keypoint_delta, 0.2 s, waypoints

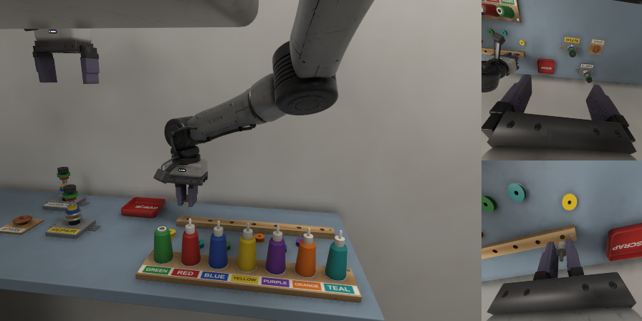R -129 303 699, 0 100 1, -98 0 18, 17. L -365 10 654, 0 100 0, -98 0 20, 94. Base. Camera 378, 1 27 96, 100 -2 0

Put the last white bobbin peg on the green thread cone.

R500480470494500496506500504 L501500499 B501500500
